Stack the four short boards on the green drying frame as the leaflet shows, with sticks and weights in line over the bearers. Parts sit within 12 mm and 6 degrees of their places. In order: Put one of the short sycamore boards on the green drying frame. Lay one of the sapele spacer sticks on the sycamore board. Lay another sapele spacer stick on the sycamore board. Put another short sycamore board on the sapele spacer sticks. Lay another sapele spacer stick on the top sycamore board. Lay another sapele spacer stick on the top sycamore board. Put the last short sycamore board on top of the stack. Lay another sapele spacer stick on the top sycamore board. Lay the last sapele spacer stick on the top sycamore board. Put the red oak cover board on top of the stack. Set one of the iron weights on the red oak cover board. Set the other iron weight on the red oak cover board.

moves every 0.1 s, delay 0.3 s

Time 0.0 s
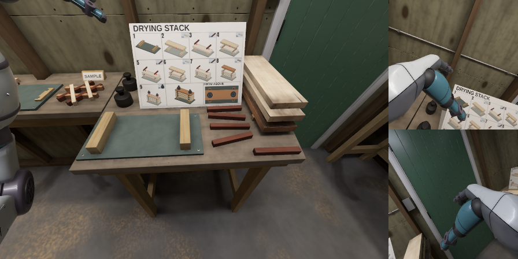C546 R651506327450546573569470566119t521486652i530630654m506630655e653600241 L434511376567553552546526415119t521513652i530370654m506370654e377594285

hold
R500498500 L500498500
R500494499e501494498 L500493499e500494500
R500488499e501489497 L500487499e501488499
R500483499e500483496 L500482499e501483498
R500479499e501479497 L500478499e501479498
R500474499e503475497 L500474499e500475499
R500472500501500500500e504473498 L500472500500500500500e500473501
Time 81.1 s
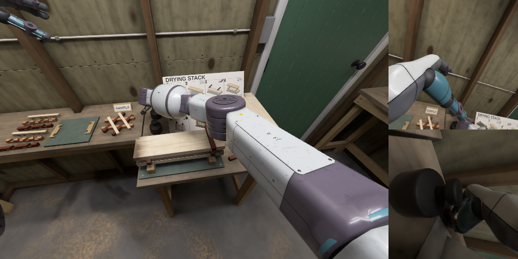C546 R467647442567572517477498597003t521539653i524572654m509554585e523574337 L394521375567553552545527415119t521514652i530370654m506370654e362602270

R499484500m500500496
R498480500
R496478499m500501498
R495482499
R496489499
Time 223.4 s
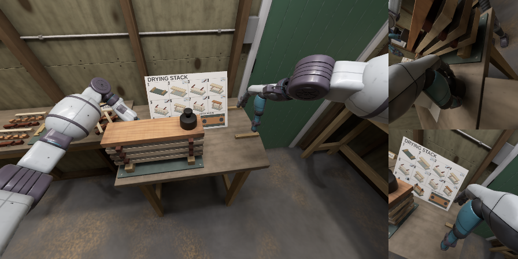C546 R552597365484599500484498599119t521486652i530628654m506630655e662531276 L421639395521594529420499559058t523484654i531404655m506406655e378598291

L500443483500482499500e477492482
L500444476500481499500t500460490m500514496e475494477
L501449468500481499500e472495471
L503454462500481499500e472495467
L505462454500480499500e471497461
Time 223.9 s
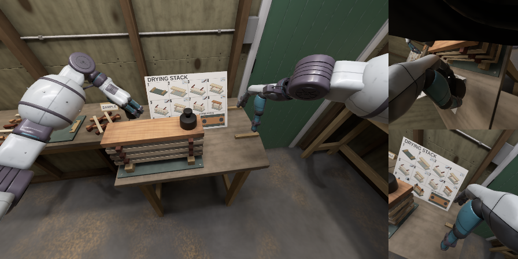C546 R552597365484599500484498599119t521486652i530628654m506630655e662531276 L421609390513594533408499540058t523484654i531404655m506406655e367592285

L507471449500480498500e470498456
L508482445500481498500e470498452
L508490445500482499500e472496451
L507497451500487499500e477495455
L506502461500492499500
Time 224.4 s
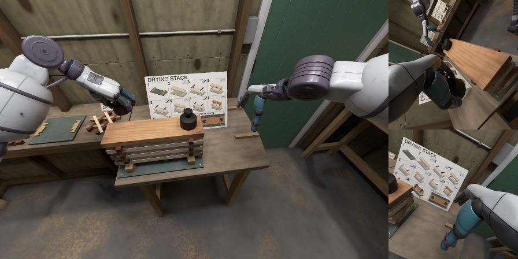C546 R552598365484599500484498599119t521486652i530628654m506630655e662531276 L423590368500593536400499504058t522484653i530404655m505406655e352590265

L503504475500496499500
L502504487
L501502495
hold
hold
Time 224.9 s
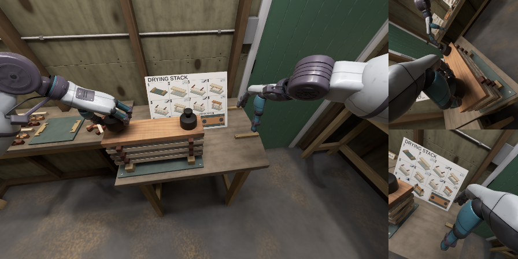C546 R552597365484599500484498599119t521486652i530628654m506630655e662531276 L426591348494593536401500485058t522484653i530404655m505406655e344588248

hold
hold
hold
hold
hold
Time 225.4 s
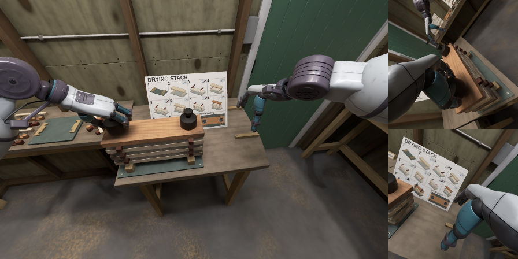C546 R552597365484599500484498599119t521486652i530628654m506630655e662531276 L426592347495593536401500486058t522484653i530404655m505406655e344589248

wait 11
Lt500460490m502514496
hold
hold
hold
hold
hold
hold
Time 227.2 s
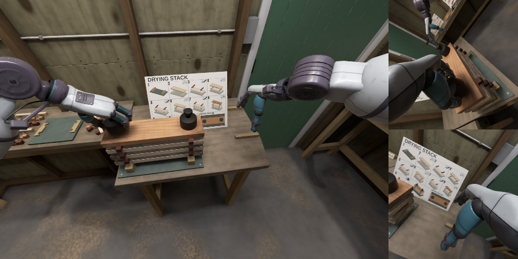C546 R552597365484599500484498599119t521486652i530628654m506630655e662531276 L426592348495593536401500486058t522484653i531404655m506406655e344589248

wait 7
L501502499500499501500
L502509499
L502510498
L501505498
L501500498
hold
hold
hold
